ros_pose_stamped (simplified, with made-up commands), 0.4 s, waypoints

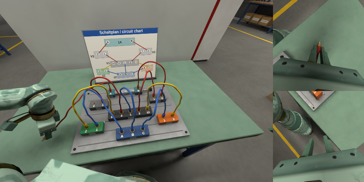R 332 -391 181, 8 42 -90, 99 -16 1, 34. L 210 429 49, -34 23 -91, 56 83 0, 13. Base. Head 12 47. Camera 142 16 496, 66 14 -74, 21 -98 0
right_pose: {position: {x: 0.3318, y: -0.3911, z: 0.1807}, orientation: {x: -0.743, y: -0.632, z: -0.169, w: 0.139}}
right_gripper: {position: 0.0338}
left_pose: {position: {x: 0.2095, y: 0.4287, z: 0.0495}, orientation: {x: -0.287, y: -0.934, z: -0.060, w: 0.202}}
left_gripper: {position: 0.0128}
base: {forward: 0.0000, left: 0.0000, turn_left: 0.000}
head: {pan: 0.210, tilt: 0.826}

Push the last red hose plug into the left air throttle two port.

right_pose: {position: {x: 0.3320, y: -0.3910, z: 0.1806}, orientation: {x: -0.743, y: -0.632, z: -0.169, w: 0.139}}
left_pose: {position: {x: 0.3025, y: 0.4575, z: 0.1127}, orientation: {x: -0.352, y: -0.936, z: -0.002, w: 0.003}}
left_gripper: {position: 0.0000}
head: {pan: 0.208, tilt: 0.826}
